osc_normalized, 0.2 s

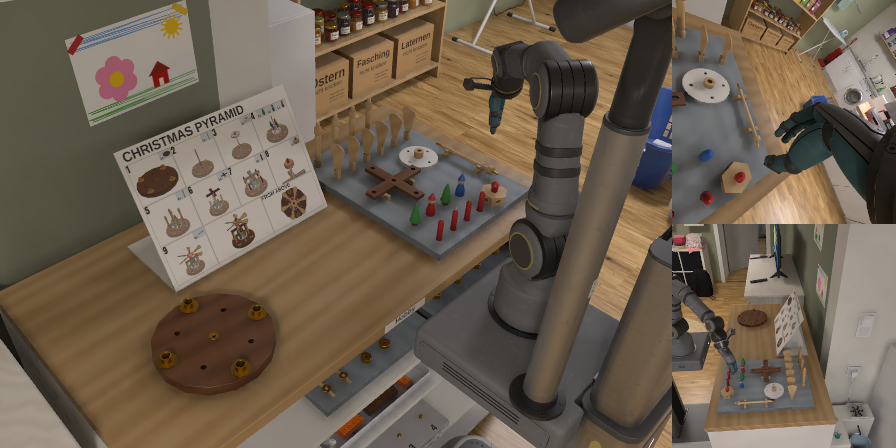R 385 -310 200, -6 8 -100, 51 -86 -10, 28, tips 13 17 105, 20 57 106, 5 58 105. Base. Camera -308 861 971, 56 -54 -63, -69 -72 1

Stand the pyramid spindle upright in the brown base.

[0.188, -0.130, -0.200, 0.030, 0.004, -0.228, 0.62, 0.003, 0.038, -0.003, -0.003, -0.023, -0.009, 0.000, -0.020, -0.006, 0.000, 0.000, 0.000]
